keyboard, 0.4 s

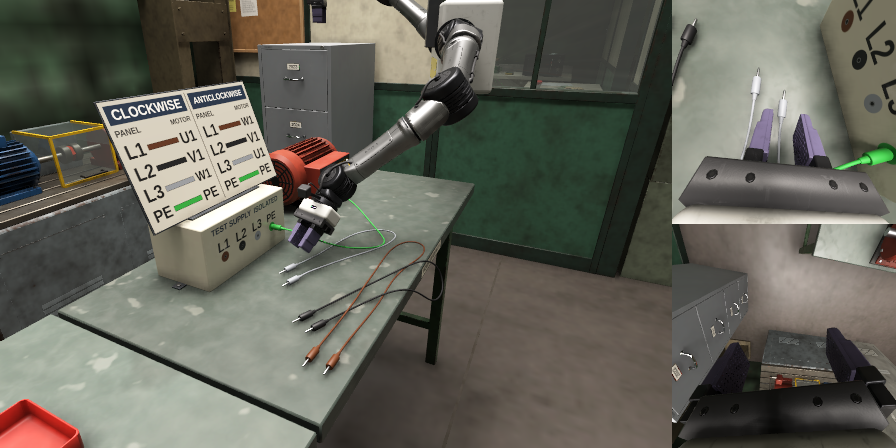R -68 -54 1935, 0 100 0, -12 0 -99, 94. L -86 453 893, -51 68 -52, -71 0 70, 28. Camera 1374, 0 41 91, 100 0 0

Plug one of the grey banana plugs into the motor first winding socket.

L> a16 f35 s17
